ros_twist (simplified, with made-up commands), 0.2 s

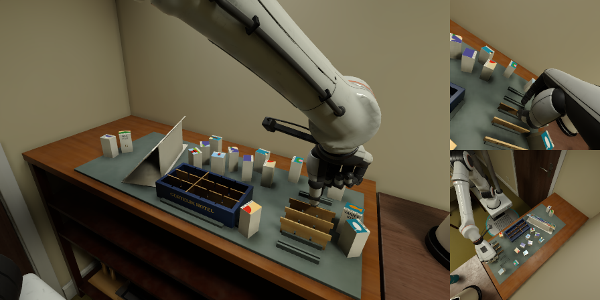R 601 -265 86, 7 0 -100, 99 -11 7, 5, tips 21 47 176, 22 86 178, 9 62 105, -14 57 94, -30 56 84. Base. Camera 80 -277 436, 79 40 -46, 47 -88 5

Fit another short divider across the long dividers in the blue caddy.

twist: {linear: {x: -0.002, y: 0.002, z: -0.027}, angular: {x: 0.00, y: 0.00, z: 0.00}}
gripper: {position: 0.005}
thumb: {thumb_x: 0.000, thumb_y: 0.000, thumb_z: 0.000}
index: {index_x: 0.000, index_y: 0.000, index_z: 0.000}
middle: {middle_x: 0.000, middle_y: 0.000, middle_z: 0.000}
ring: {ring_x: 0.000, ring_y: 0.000, ring_z: 0.000}
little: {little_x: 0.000, little_y: 0.000, little_z: 0.000}
cmd_vel: {linear: {x: 0.000, y: 0.000}, angular: {z: 0.00}}
